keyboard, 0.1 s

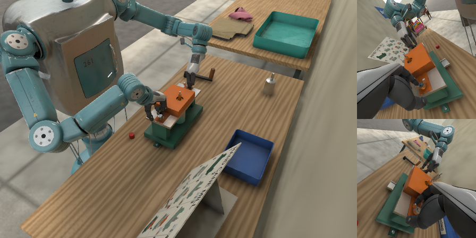R -78 655 708, 0 100 0, 69 0 72, 19, tips 15 23 125, 16 71 125, 6 43 74. L 64 655 914, 0 100 0, 24 0 97, 20, tips 16 -22 124, 15 -72 125, 6 -43 74. Base. Camera 797, 1 69 72, 100 -1 0

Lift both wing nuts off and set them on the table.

R> d5 s1 x6 thumb 0 3 0 index 0 -2 0 L> a5 s1 x5 thumb 0 -1 0 index 0 3 0
